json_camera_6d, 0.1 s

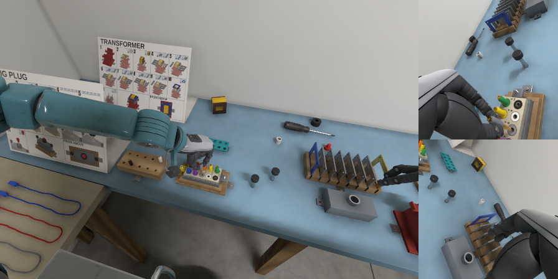R 411 136 393, 1 67 74, -26 -72 65, 96, tips 15 -12 123, 21 106 124, 4 106 125. L -25 75 571, 0 67 74, -82 42 -38, 1, tips 15 -35 124, 16 -57 125, 7 -45 67. Base. Head 15 48. Camera 576, 0 -67 -74
{"right": {"position": [0.411, 0.136, 0.393], "rotation": [-0.966, 0.197, -0.167, -0.258, -0.718, 0.646], "gripper": 0.096, "thumb": [0.015, -0.012, 0.123], "index": [0.021, 0.106, 0.124], "middle": [0.004, 0.106, 0.125]}, "left": {"position": [-0.025, 0.075, 0.571], "rotation": [0.566, 0.614, -0.550, -0.824, 0.419, -0.380], "gripper": 0.001, "thumb": [0.015, -0.035, 0.124], "index": [0.016, -0.057, 0.125], "middle": [0.007, -0.045, 0.067]}, "base": [0.000, 0.000, 0.000], "head": [0.263, 0.838]}

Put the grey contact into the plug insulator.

{"right": {"position": [0.411, 0.136, 0.393], "rotation": [-0.966, 0.197, -0.167, -0.258, -0.718, 0.646], "gripper": 0.096, "thumb": [0.015, -0.012, 0.123], "index": [0.021, 0.106, 0.124], "middle": [0.004, 0.106, 0.125]}, "left": {"position": [-0.025, 0.079, 0.576], "rotation": [0.566, 0.614, -0.550, -0.824, 0.419, -0.380], "gripper": 0.000, "thumb": [0.016, -0.040, 0.122], "index": [0.017, -0.052, 0.124], "middle": [0.007, -0.045, 0.067]}, "base": [0.000, 0.000, 0.000], "head": [0.263, 0.838]}
